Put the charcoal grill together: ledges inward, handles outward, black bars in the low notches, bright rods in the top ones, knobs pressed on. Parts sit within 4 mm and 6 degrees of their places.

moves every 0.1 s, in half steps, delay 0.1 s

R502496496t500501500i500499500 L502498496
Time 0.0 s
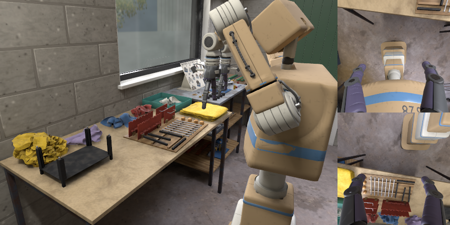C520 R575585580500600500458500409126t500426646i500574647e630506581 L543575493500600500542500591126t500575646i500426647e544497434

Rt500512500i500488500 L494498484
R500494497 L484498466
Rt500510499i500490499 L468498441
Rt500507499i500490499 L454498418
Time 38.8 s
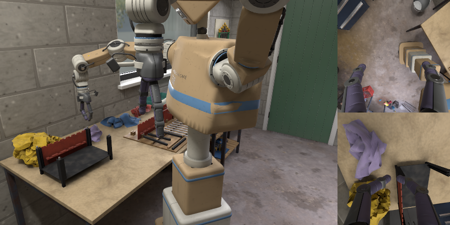C520 R393624573506600494574492433012t500486646i500514647e440533579 L491551385500600499468501595126t500575646i500426647e545481375

B485489484
hold
hold
hold
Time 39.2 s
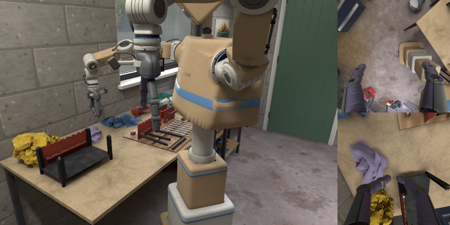C520 R398624579506600495572492431012t500486646i500514647e445534584 L490552388500600500470500596126t500575646i500426647e543482379

hold
hold
hold
hold
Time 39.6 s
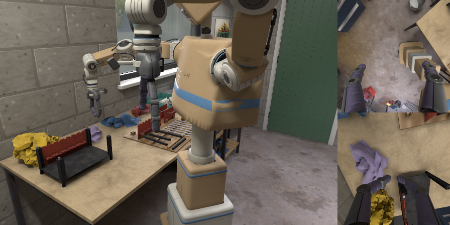C520 R398624579506600495572492431012t500486646i500514647e445533586 L490552388500600500471500596126t500575646i500426647e544481378

hold
R504498498
hold
R508496502500504500500
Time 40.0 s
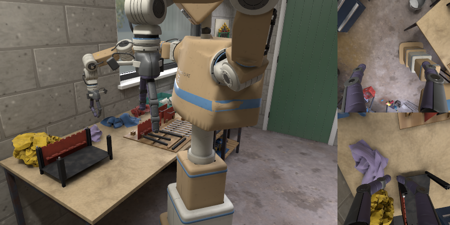C520 R398624579506600495572492431012t500486646i500514647e445533585 L490552388500600500470500596126t500575646i500426647e544481378

R518498506500514500500
R532500513500528500500
R547502521502548502500
R559502528502564502500
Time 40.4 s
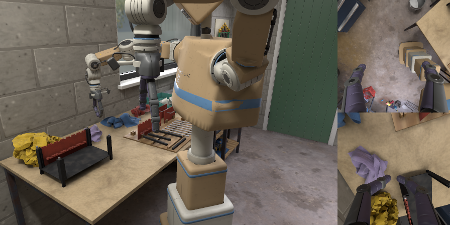C520 R403625581505600494558493419012t500486646i500514647e449533595 L490552388500600500470500596126t500575646i500426647e544481378

R567502532502572502500
R569504532500572500500
R569504532500574500500
R569504530500574500500
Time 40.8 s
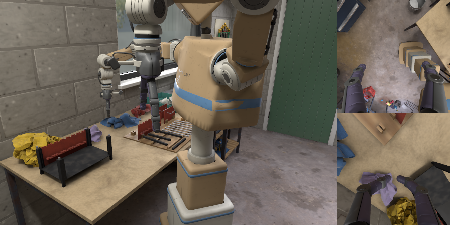C520 R417626588500600494509494401012t500486646i500514647e461535613 L490552388500600500470500596126t500575646i500426647e544481379

R567504530502574500500
R569506532502574498500
R569504532500574498500
R569504532500576498500
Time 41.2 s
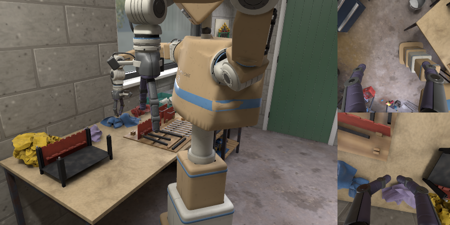C520 R430627595498600496458495410012t500486646i500514647e473536624 L490552388500600500470500596126t500575646i500426647e544481379

R567504530502576498500
R567504530502574498500
R567504530500574498500
R569504532500576498500
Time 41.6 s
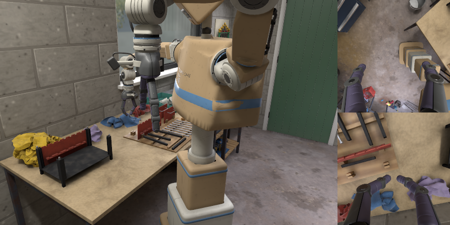C520 R444629601497600498417497444012t500486646i500514647e485535630 L490552388500600500470500596126t500575646i500426647e544481379

R569506532500574498500
R567506532500574498500
R567504530500574496500e556498515 Le498500500
R567504532500576496500
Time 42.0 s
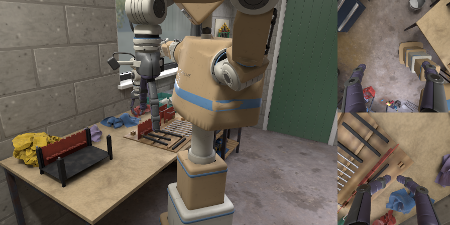C520 R457630608498600500400498494012t500486646i500514647e497534634 L490552388500600500470500596126t500575646i500426647e544481379

R567504530500574498500
R565508530500570498500
R553516525500558498500
R538520517500540498500
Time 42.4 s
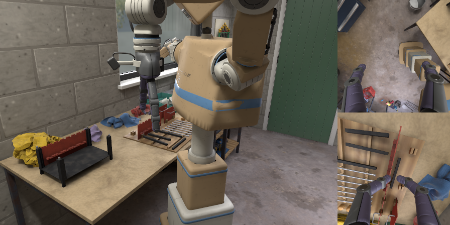C520 R470633614500600500409500541012t500486646i500514647e508532636 L490552388500600500470500596126t500575646i500426647e543481379

R520514509500522500500
hold
hold
hold
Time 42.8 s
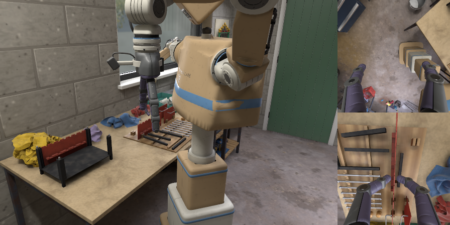C520 R472635616500600500413500550012t500486646i500514647e509532636 L490552388500600500470500596126t500575646i500426647e543481379

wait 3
R500498498
hold
hold
R502500500
R504514502
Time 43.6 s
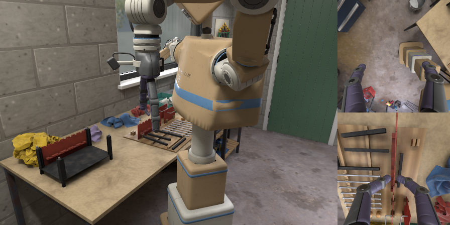C520 R472635615500600500413500550012t500486646i500514647e509532636 L490552388500600500470500596126t500575646i500426647e543481379

R504530502
R502538500e478512495
R502536500e480512497
R502522500
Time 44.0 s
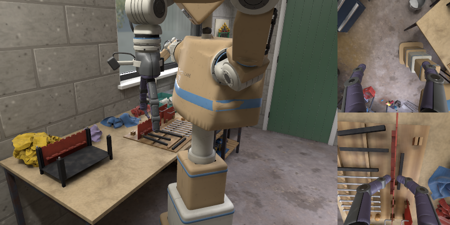C520 R472642616500600500413500550012t500486646i500514647e505534636 L490552388500600500470500596126t500575646i500426647e543481379

hold
hold
hold
R502498498t500504500i500495500
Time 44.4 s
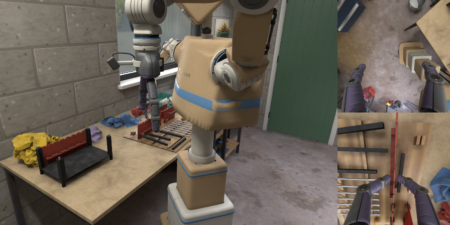C520 R472644616500600500413500550012t500486646i500514647e504534636 L490552388500600500470500596126t500575646i500426647e543481379

hold
R502500498t500504500i500495500
R502500498t500504500i500495500
R502500498t500504500i500495500
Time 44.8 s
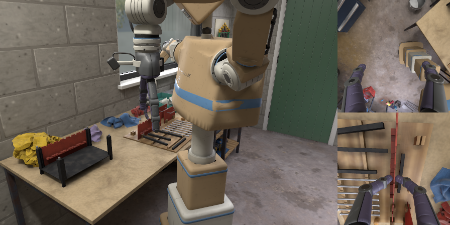C520 R472644616500600500413500550003t500490646i500510647e504535636 L490552388500600500470500596126t500575646i500426647e543481379

Rt500504501i500495500
Rt500507497i500488494
Rt500521487i500467478
R502494500t500533474i500454458
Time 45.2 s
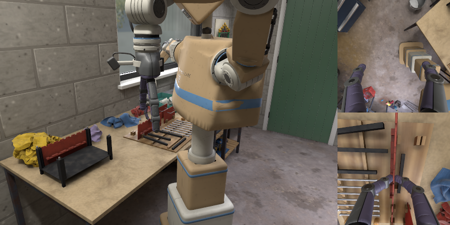C520 R472645616500600500413500550000t500493646i500507647e504535636 L490552388500600500470500596126t500575646i500426647e543481379

R502490500t500535472i500452454
R504476498t500535473i500451454
R504462498
R504454498
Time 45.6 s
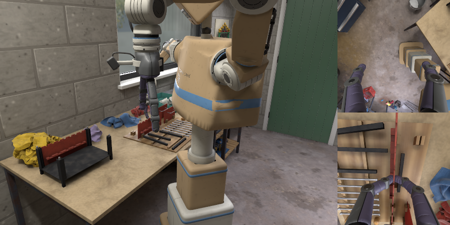C520 R472642616500600500413500550000t500494645i500506646e506534636 L490552388500600500470500596126t500575646i500426647e544481379

R502450498
R502464498
hold
hold
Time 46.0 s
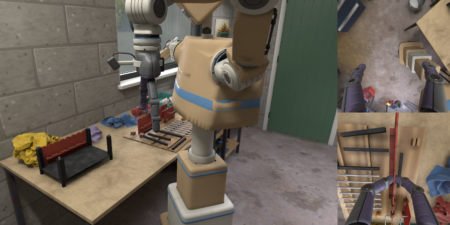C520 R472636616500600500413500550000t500494645i500506646e510533636 L490552388500600500470500596126t500575646i500426647e543481379

R498488494500496500500
R494480486500490500500
R489472474500480500500
R481464461500468500500
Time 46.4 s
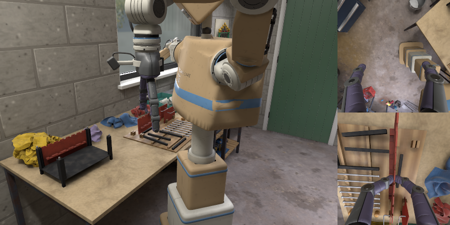C520 R470634613500600500410500544000t500494645i500506646e508533636 L490552388500600500470500596126t500575646i500426647e543481379

R471456445498456500500
R462450431498444500500
R456446421498436500500
R452444415500430500500
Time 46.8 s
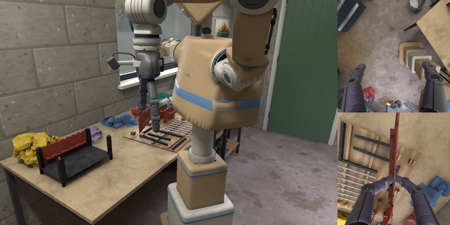C520 R463625600500600499400500507000t500494645i500506646e497533634 L490552388500600500470500596126t500575646i500426647e543481379

R452442411500428498500
R452444411498426498500
R454446413498430498500e403480449 Le500500500
R454446413498430500500e406460439 Le500500500
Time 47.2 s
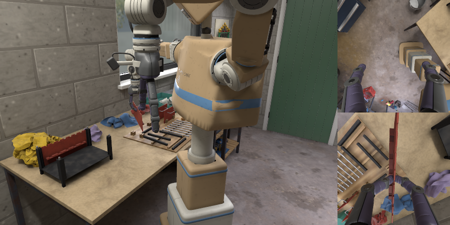C520 R452615582502600499410501456000t500494645i500506646e477533626 L490552388500600500470500596126t500575646i500426647e544481379

R452450415500430500500e410444430
R450458413500430500500e418436422
R448466407500428500500e422430408
R447472405498428500500e433436398
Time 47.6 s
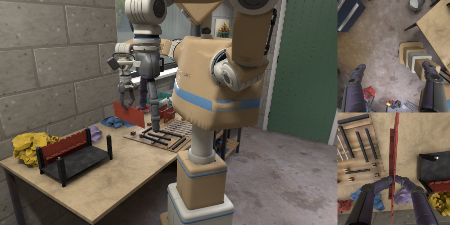C520 R442607564502600500443501418000t500494645i500506646e459520610 L490552388500600500470500596126t500575646i500426647e544481379

R447480403498428498500e439458394
R447484403500428498500e447474395
R449490403500428500500e455484389
R447490401500426500500e463488385
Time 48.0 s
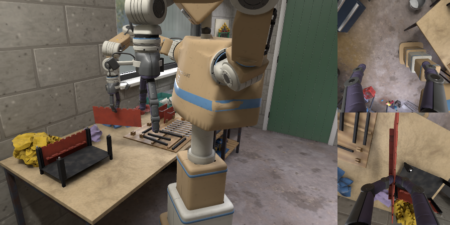C520 R430605544504600502491502400000t500494645i500506646e448514588 L490552388500600500470500596126t500575646i500426647e544481379

R447490403500426500500e473492383
R447490403500426500500e483494382
R447490403500428502500e491502376
R449492405500430502500e501508374
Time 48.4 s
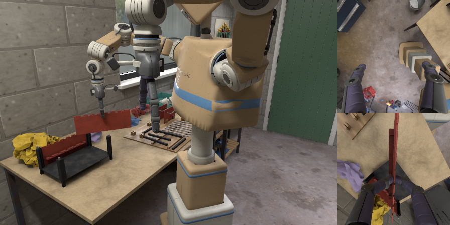C520 R418605524503600504542502409000t500494645i500506646e444513563 L490552388500600500470500596126t500575646i500426647e544481379

R452496415500434500500e511514374
R456498423500438500500e519524378
R464500437500450502500e523532395
R473502453500462502500
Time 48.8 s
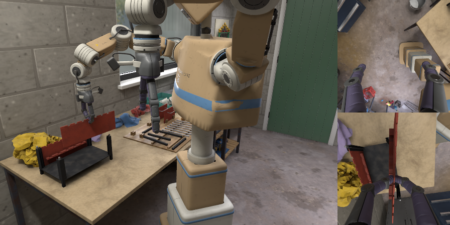C520 R409606507502600505576502435000t500494645i500506646e447517539 L490552388500600500471500596126t500575646i500426647e544481378

R483502472500476502500
R492500488498488502500
R498498498498494502500
R502496504500498502500
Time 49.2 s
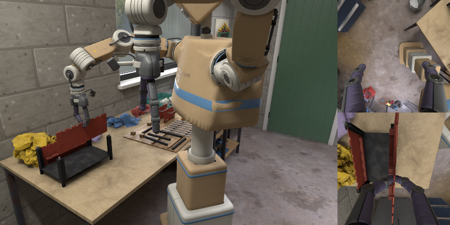C520 R406607502501600505584502445000t500494645i500506646e450521532 L490552388500600500470500596126t500575646i500426647e544481378

hold
hold
hold
hold
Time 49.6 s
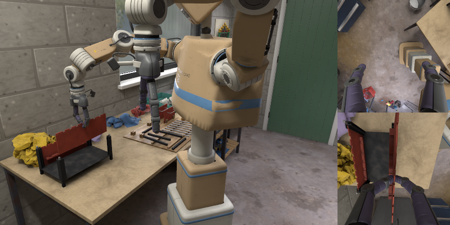C520 R406607502501600505584502445000t500494645i500506646e450521531 L490552388500600500470500596126t500575646i500426647e544481378

hold
R506494510
R508494512
hold
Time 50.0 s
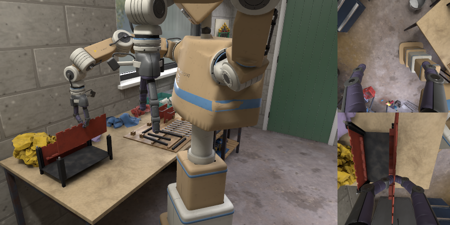C520 R406607503501600505584502445000t500494645i500506646e449521533 L490552388500600500470500596126t500575646i500426647e544481378

hold
hold
R504494504498500498500
R504496504498500496500
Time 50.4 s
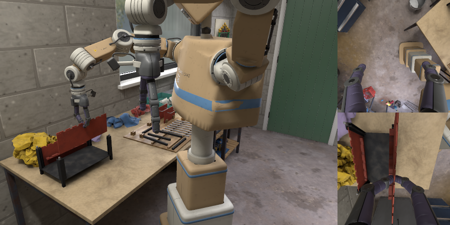C520 R406607503501600505584502445000t500494645i500506646e449521533 L490552388500600500470500596126t500575646i500426647e544481378

R504496506496500494500
R504498506496500494500
R504498508496502494500
R506500506496500496500
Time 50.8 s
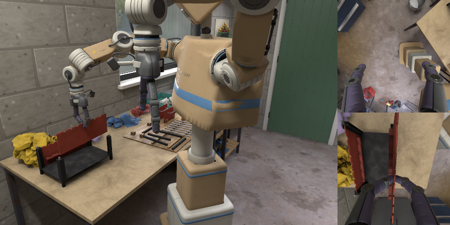C520 R406608503506600502583496445000t500494645i500506646e449523532 L490552388500600500470500596126t500575646i500426647e544481378

R506502504498500498500
R506504504
R504504504
R504504506
